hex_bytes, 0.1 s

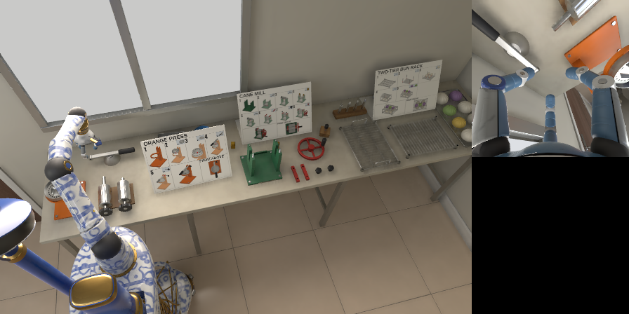R -729 1407 1003, -16 99 -4, -82 -16 -55, 57, tips 0 -37 146, 32 18 146, -32 18 147. Base. Camera 1621, 0 83 57, 100 0 0

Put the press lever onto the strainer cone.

7986F58387D57EF7A498B800800800800800800800800800800800800
